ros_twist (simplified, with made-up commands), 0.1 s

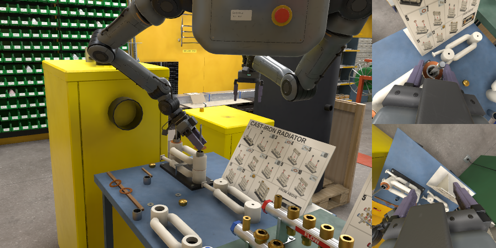R 535 6 347, 0 0 -100, 0 -100 0, 94. L 344 180 180, -4 -67 -74, -100 6 0, 50. Base. Camera -940 15 608, 95 17 -26, 18 -98 3

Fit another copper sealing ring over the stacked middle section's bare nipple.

right_twist: {linear: {x: 0.000, y: 0.000, z: 0.000}, angular: {x: 0.00, y: 0.00, z: 0.00}}
right_gripper: {position: 0.094}
left_twist: {linear: {x: -0.001, y: -0.001, z: -0.027}, angular: {x: 0.00, y: 0.00, z: 0.00}}
left_gripper: {position: 0.046}
cmd_vel: {linear: {x: 0.000, y: 0.000}, angular: {z: 0.00}}
